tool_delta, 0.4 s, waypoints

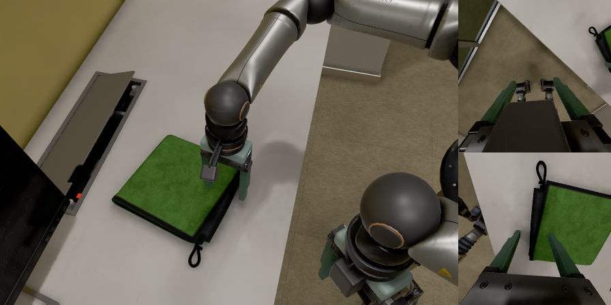R -10 737 482, -2 100 -1, -91 -1 41, 60. L 151 585 209, 0 100 0, -50 0 86, 80. Camera 798, 0 79 61, 100 0 0

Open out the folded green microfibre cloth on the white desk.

R492494539500500498499 L500500500
